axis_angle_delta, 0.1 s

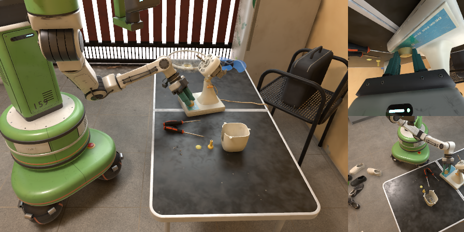R 451 517 559, 66 17 -73, -26 97 -1, 33. Camera 1112 -351 1294, -52 60 -61, 73 68 3

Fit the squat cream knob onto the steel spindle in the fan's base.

position: 0.0 0.0 -0.6; gripper: 2.0
